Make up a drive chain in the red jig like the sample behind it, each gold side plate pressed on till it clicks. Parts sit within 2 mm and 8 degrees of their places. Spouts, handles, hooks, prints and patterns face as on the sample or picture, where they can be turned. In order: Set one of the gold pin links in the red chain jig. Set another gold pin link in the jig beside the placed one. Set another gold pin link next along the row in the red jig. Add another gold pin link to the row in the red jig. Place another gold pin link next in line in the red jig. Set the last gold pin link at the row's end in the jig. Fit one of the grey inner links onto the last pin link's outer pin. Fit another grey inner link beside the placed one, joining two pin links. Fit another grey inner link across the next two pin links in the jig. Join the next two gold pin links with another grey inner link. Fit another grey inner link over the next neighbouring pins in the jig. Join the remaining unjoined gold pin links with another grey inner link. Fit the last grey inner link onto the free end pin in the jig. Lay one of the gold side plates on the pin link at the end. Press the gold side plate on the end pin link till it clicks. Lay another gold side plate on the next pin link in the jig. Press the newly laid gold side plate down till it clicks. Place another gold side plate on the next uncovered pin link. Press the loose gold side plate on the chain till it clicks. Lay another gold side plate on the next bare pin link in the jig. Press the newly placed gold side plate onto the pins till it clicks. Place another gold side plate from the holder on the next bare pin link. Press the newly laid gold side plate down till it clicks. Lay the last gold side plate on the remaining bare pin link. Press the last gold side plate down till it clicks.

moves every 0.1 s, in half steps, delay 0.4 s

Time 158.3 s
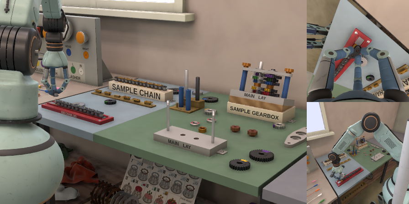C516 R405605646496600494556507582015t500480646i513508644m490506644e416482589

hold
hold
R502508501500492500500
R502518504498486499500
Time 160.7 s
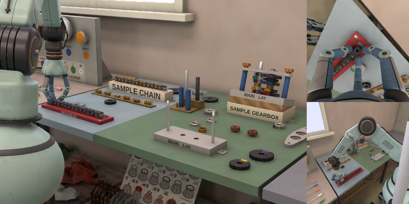C516 R405613647496600493547508588025t500476646i517511645m485509644e415487593

R538460523508470496500
R555466534514454495500i501500500
R564480538519442494500
R569492544521436496500
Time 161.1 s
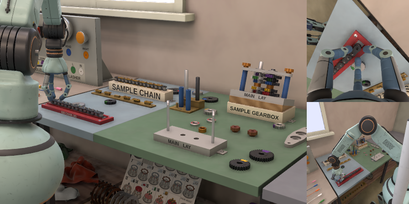C516 R406610647496600493547507588031t500476646i520512646m480512646e415486592

R572500544520434497500
R574502545520434500500
R573502542520434503500
R573502542521434506500
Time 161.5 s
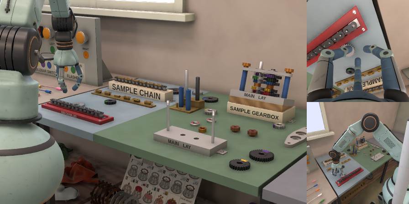C516 R418604655500600504512496599032t500476646i521512646m479512646e419483589

R575504544520432507500
R572504544517434510500
R574504545518432513500
R572508544515434514500
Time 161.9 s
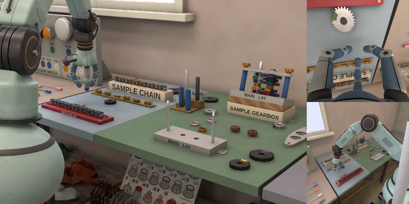C516 R433604665492598517464481591033t500476646i521512646m479512646e428485590

R571514546512438514500
R555518536509456512500
R534522521506480505500
R517516510504494501500
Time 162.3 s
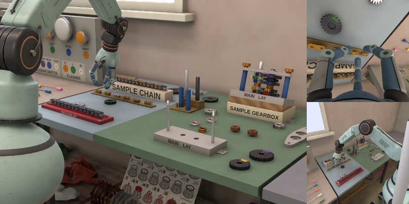C516 R449605675473594521427466560033t500476646i521512646m479512646e440495593

R505506504
hold
hold
hold
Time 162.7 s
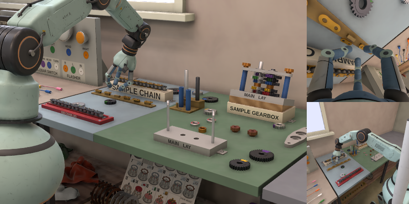C516 R459609682462591517417458537033t500476646i521512646m479512646e450515599

hold
R503512502
R506524502
R504526501
R500520500
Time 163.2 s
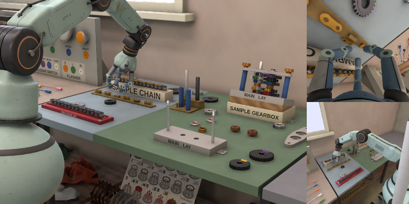C516 R459609682462591517417458537033t500476646i521512646m479512646e450516600

R498510499
R496502495t500499501
R493500492
R492498491
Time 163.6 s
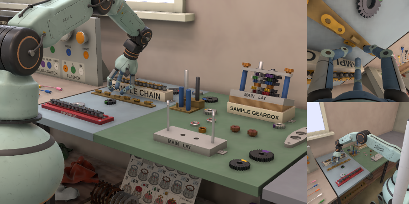C516 R460613683462591517417458537033t500476646i521512646m479512646e451519600

R492498491
R490500490t500498501
R489502494
R491502498
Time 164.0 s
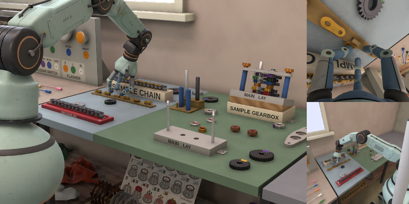C516 R459614682462591518417458537032t500477646i521512646m479512646e451518600

R490502503t500497501
R489502504
R490504507
R490504507499500502500t500498501
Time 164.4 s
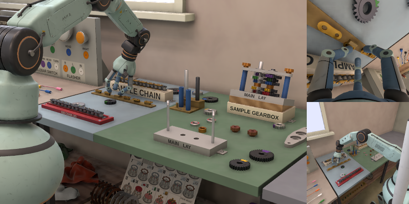C516 R458613680462591518417458537032t500477646i521512646m479512646e450515600

R490504507
R490504507
R492504507
R492504507
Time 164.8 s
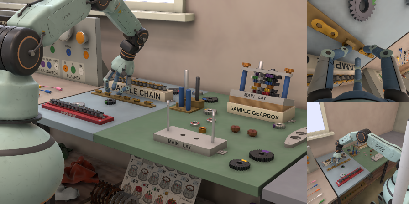C516 R456613681462591517417458537033t500476646i521512646m479512646e449516600

R490502507
R490502507
R492502504
R493502500t500497501
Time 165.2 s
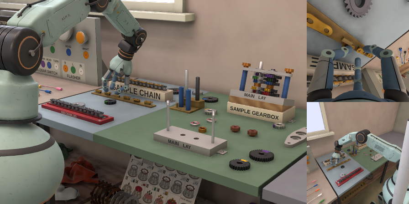C516 R454613683462591517417458537032t500476646i521512646m479512646e448517601

R496496499
R497488500
R499476502
R500470500t500501499
